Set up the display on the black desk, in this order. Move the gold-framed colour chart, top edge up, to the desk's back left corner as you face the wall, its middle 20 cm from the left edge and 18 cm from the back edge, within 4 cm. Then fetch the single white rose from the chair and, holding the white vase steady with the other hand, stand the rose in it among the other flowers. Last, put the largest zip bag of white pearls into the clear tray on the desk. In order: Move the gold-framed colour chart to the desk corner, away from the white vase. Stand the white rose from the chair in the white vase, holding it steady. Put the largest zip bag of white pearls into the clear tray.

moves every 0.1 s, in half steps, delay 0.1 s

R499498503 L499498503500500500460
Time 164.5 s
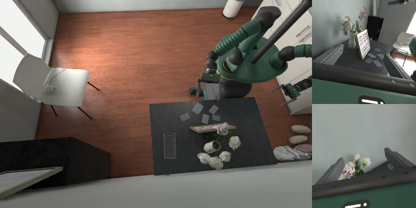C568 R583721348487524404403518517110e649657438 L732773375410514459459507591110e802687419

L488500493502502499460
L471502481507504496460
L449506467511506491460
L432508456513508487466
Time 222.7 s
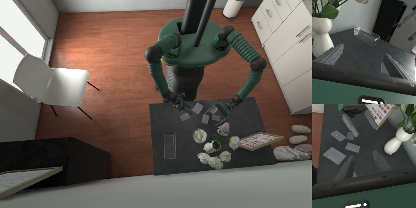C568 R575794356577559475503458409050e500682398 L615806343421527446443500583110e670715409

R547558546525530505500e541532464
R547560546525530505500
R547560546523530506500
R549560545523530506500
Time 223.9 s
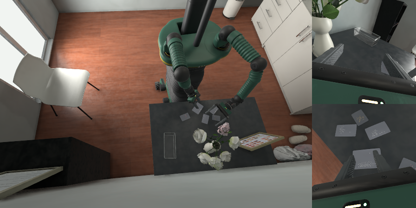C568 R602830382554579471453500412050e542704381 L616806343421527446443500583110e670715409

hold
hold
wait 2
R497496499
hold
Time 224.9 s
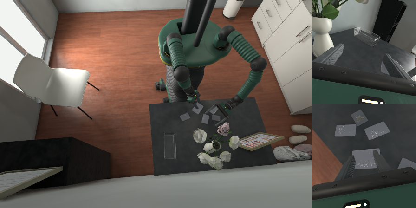C568 R602829381554579471453500412050e542704381 L615806343421527446443500583110e670715409

R519530492500502500500e531524499
R518534491e523534499
R517530493
R512522497
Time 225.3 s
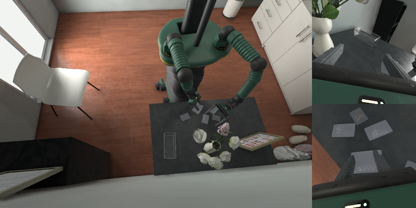C568 R605835379554579470452500412050e548709381 L616806343421527446443500582110e670714409

R506510498
hold
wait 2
R498498501
R498504501502500499500
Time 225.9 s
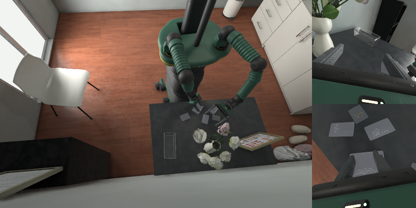C568 R608839378554579470452500412050e550712381 L616806343421527446443500583110e670714409

R498508501
R498508501
R498508501
R498498501
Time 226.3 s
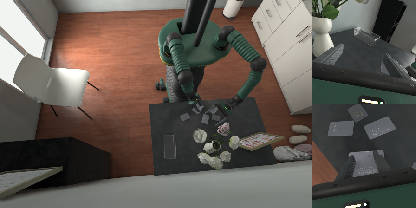C568 R608841378554579471452501412050e550714381 L616806343421527446443500582110e670714409

hold
R500498500
hold
hold
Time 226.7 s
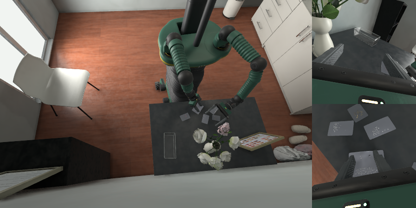C568 R608841378554579471452501412050e550714381 L616806343421527446443500582110e670715409

hold
hold
R498498501500500500496
hold
R498498501500500500496
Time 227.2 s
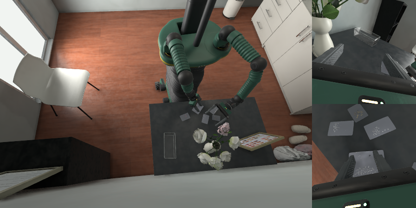C568 R608841378554579471452501412050e550714381 L616806343421527446443500583110e670714409

R498498501500500500496
R499498503500500500496
R501498502500500500496
R500498500500500500496
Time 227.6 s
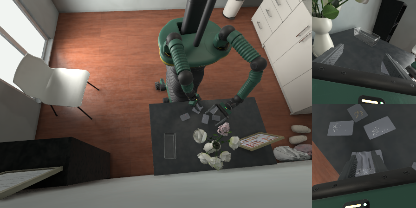C568 R607841378554579471452500412040e550714381 L616806343421527446443500582110e670715409

R498498501500500500496
R498498501500500500496
R498498501500500500496
R498498501500500500496
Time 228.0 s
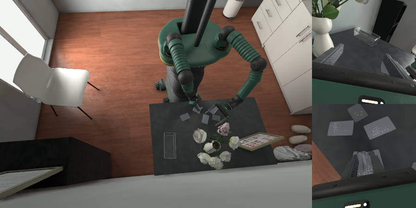C568 R608841378554579471452500412032e550714381 L616806343421527446443500583110e670715409

R499498503500500500496
R501498502500500500496
R500498500500500500496
R498498501500500500496
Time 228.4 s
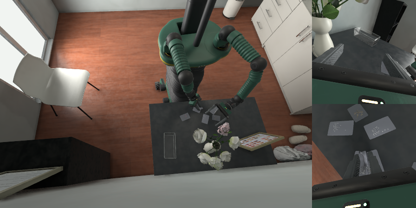C568 R608841378554579471452500412024e550714381 L616806343421527446443500583110e670715409

R498498501500500500496
R498498501500500500496
R498498501500500500496
R499498503500500500496
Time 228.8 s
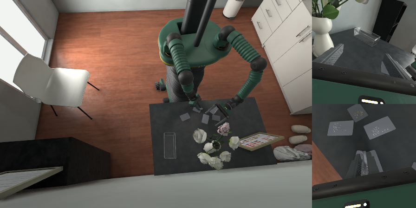C568 R608841378554579471452500412017e550714381 L616806343421527446443500583110e670715409

R499498503500500500496
R499498503500500500497
R500498500500500500497
hold
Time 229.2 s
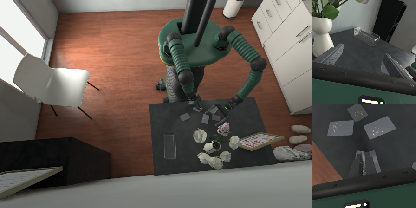C568 R607841378554579471452500412009e550714381 L616806343421527446443500583110e670715409

R498498501500500500497
hold
hold
R498492501
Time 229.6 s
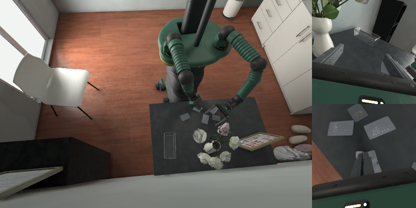C568 R607841378554579471452500412003e550714381 L616806343421527446443500583110e670715409

R499474503
R497454499499500498506
R489440495e493442507
R478436488e493432512
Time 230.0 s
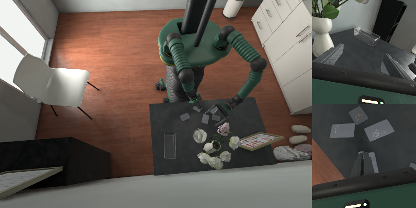C568 R607836378554579471452500412004e550709381 L616806343421527446444500583110e670715409

R466436482e473430510
R460444476
R468458480
R477472487
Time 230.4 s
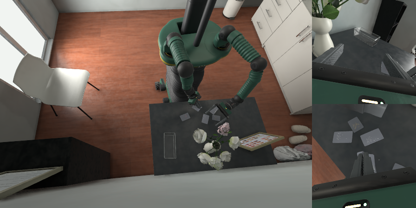C568 R602824375554579470452500412003e545694383 L616806343421527446444500583110e670715409

hold
hold
hold
hold
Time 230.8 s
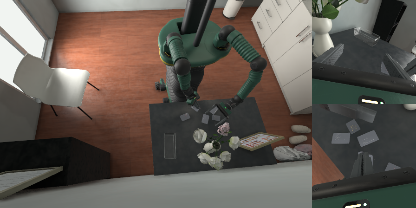C568 R598820372554579471452500412003e541691384 L615806343421527446443500583110e670715409

hold
hold
hold
hold
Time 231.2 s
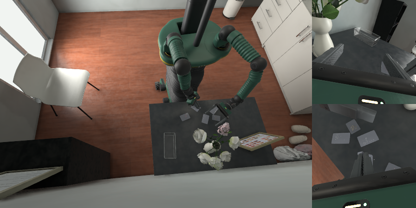C568 R598820372554579471452500412003e541691384 L615806343421527446443500583110e670714409

hold
hold
hold
R498496501
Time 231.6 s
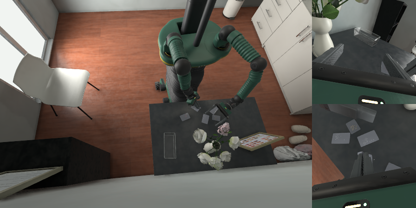C568 R598820372554579471452500412003e541691384 L615806343421527446443500583110e670714409

hold
hold
hold
hold
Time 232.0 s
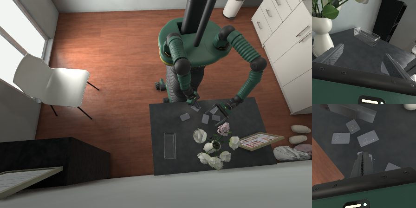C568 R598820372554579471452500412003e541691384 L615806343421527446443500583110e670714409

hold
hold
hold
hold
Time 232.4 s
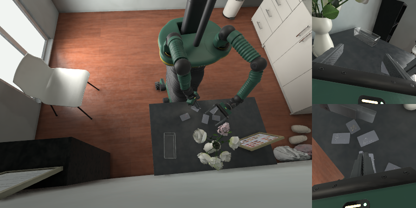C568 R598820372554579471452500412003e541691384 L615806343421527446443500583110e670714409

hold
hold
hold
hold
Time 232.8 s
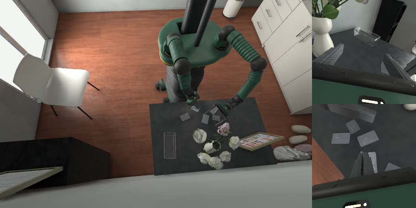C568 R598820372554579471452500412003e541691384 L615806343421527446443500583110e670714409

hold
hold
R485494484498496504500
R469492463494494509500
R455490443490492514500
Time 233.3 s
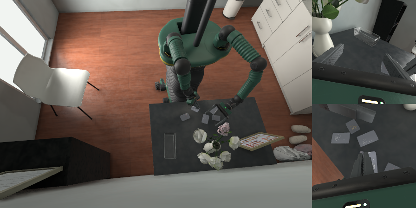C568 R597820371554579471453499412003e540690385 L616806343421527446443500583110e670714409

R444488429487490516500
R437484419488488518500e465482509
R435486420488488518500e463488505
R434486419485488517500e469494504
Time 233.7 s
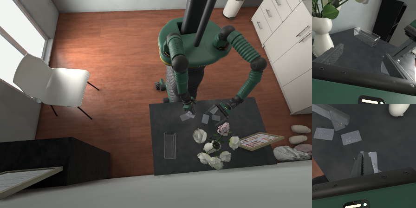C568 R586818356547582468461487409003e535686386 L616806343421527446444500583110e670715409

R436488418485488517500e472500502
R437492419486488519500e468508499
R435494420486488519500e469514497
R434494419485488517500e468520495
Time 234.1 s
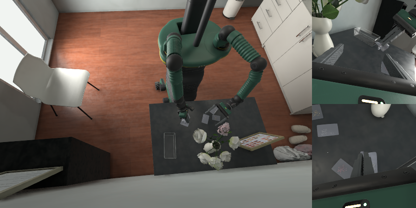C568 R573816340540584464471475408003e528685387 L615806343421527446443500582110e670714409

R436496418485488517500e461526495
R437498419486488519500e455536494
R436500418486488519500
R438500421485488517500
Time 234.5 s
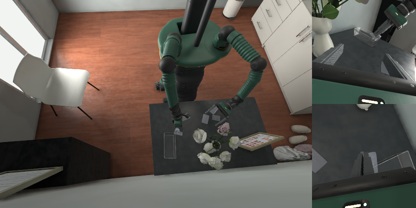C568 R558816320531585458486461409003e519691386 L615806343421527446443500582110e670714409

R441500426486490514500
R453498443489492512500
R467498462491494508500
R487496480
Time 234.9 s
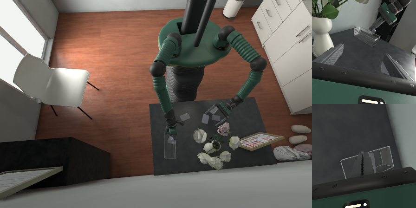C568 R545817304525585453498452412003e506702387 L615806343421527446443500582110e670714409

R498496494497500502500
hold
hold
hold
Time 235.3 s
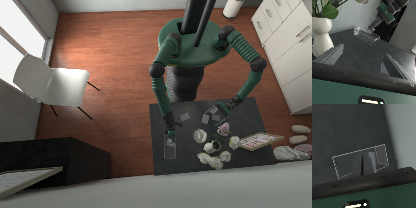C568 R543817301524584451500450414003e506704386 L615806343421527446443500582110e670714409

hold
R502496506
hold
hold
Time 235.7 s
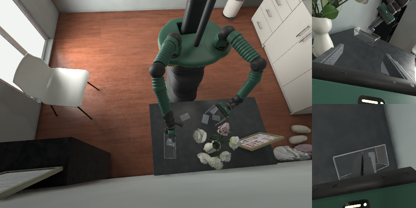C568 R543817302524584451500450414003e506703386 L615806343421527446443500583110e670714409

R502496503
hold
hold
hold
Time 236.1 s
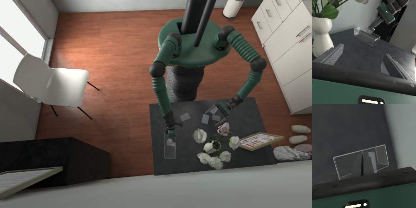C568 R543817302524584451500450414003e506703386 L615806343421527446443500583110e670714409

hold
hold
hold
hold
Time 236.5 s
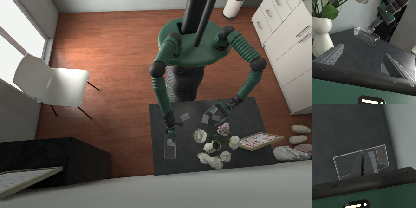C568 R543817302524584451500450414003e506703386 L615806343421527446443500583110e670714409

hold
hold
hold
hold
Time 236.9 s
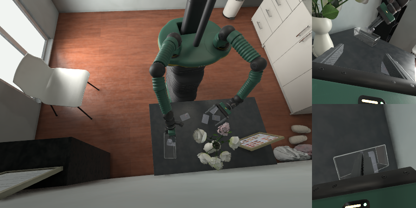C568 R543817302524584451500450414003e506703386 L615806343421527446443500583110e670714409

hold
hold
hold
hold
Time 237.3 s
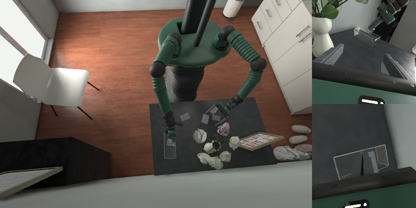C568 R543817302524584451500450414003e506703386 L615806343421527446443500583110e670714409

hold
hold
hold
hold
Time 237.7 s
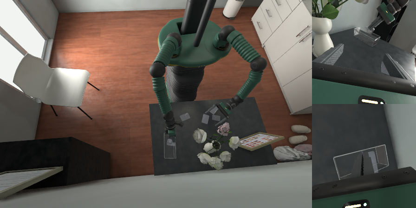C568 R543817302524584451500450414003e506703386 L615806343421527446443500583110e670714409

hold
hold
hold
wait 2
R501516497
